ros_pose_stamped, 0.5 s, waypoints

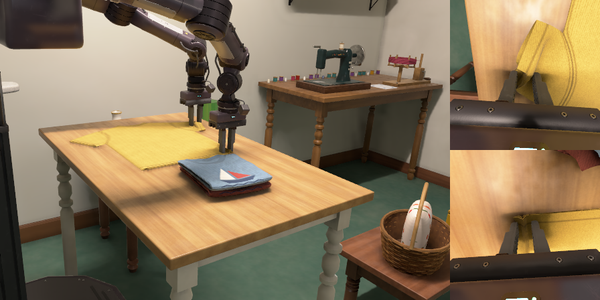R 541 -159 794, 0 0 -100, -100 0 0, 20. L 622 152 794, 1 0 -100, -100 0 -1, 24. Base. Camera -223 -1171 1211, 57 76 -32, 81 -59 5
right_pose: {position: {x: 0.5415, y: -0.1590, z: 0.7941}, orientation: {x: -0.706, y: 0.708, z: 0.000, w: 0.000}}
right_gripper: {position: 0.0204}
left_pose: {position: {x: 0.6220, y: 0.1517, z: 0.7944}, orientation: {x: -0.708, y: 0.706, z: -0.003, w: 0.002}}
left_gripper: {position: 0.0241}
base: {forward: 0.0000, left: 0.0000, turn_left: 0.000}

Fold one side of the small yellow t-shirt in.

right_pose: {position: {x: 0.5369, y: -0.1597, z: 0.7913}, orientation: {x: -0.705, y: 0.709, z: 0.001, w: 0.000}}
right_gripper: {position: 0.0123}
left_pose: {position: {x: 0.6150, y: 0.1519, z: 0.7923}, orientation: {x: -0.709, y: 0.706, z: -0.002, w: 0.003}}
left_gripper: {position: 0.0141}
base: {forward: -0.0001, left: -0.0001, turn_left: 0.000}
